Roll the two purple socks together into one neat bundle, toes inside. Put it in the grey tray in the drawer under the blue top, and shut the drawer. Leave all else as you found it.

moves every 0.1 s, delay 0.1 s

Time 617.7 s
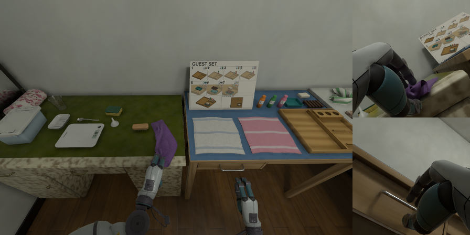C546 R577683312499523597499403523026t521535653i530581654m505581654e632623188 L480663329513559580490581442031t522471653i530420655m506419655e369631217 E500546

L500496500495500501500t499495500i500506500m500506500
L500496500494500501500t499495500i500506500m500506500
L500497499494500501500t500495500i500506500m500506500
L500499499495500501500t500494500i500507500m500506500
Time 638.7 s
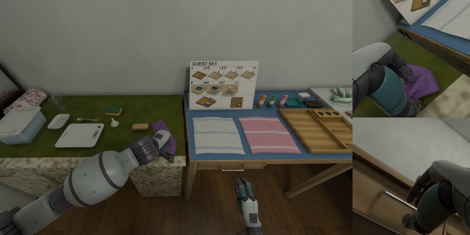C546 R577683312499523597499403523026t521535653i530581654m505581654e632623188 L485660350504599514476514404037t522471653i530414654m506413654e377627259 E500546

hold
hold
L500502501t500498501i500502500m500503500
L500501502t500496501i500506500m500506500
L501501503
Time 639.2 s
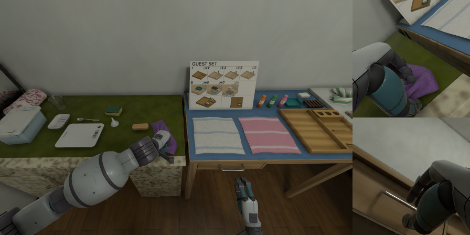C546 R577683312499523597499403523026t521535653i530581654m505581654e632623188 L485661351504599514476515404036t522471653i530414655m506414655e377627259 E500546

L501501504499500500500t500494500i500505500m500506500
L501501504498500500500t500494500i500506500m500506500
L501500504497500501500t500494500i500506500m500506500
L501501504497500501500t500495500i500506500m500506500
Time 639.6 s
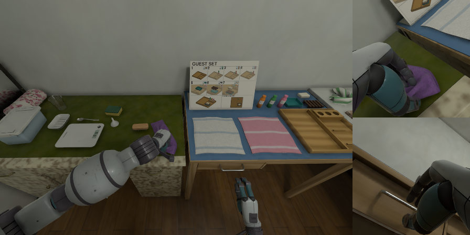C546 R577683312499523597499403523026t521535653i530581654m505581654e632623188 L485660352504599513476514404023t522464654i530421655m506421655e378627260 E500546

L501502504497500501500t499494500i500506500m500506500
L500502504497500501500t499494500i500506500m500506500
L500501504496500501500t500494500i500506500m500506500
L500502504496500501500t500493499i500507499m500506499
